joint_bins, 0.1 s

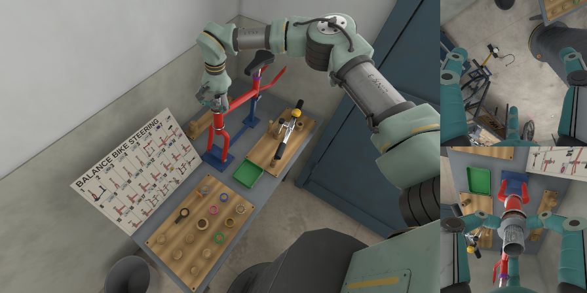R joints 99 46 -112 66 -105 93 -165, 589 -403 328, 0 1 -100, 90 -44 0, 39, tips 0 -28 132, 24 13 132, -24 13 132. L joints 135 58 -106 102 -114 137 -98, 408 349 594, 0 0 -100, 0 -100 0, 142, tips 0 82 147, 71 -41 147, -71 -41 147. Torso joints 482. Base. Camera 246 47 897, 34 -45 -82, -82 -57 -3

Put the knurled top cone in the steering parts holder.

130 129 128 129 128 130 127 44 128 128 128 128 128 128 128 127 127 128 128 128 128 128 128 128 255 128 128 128 128 128 128 128 128 128 128 128 128 128
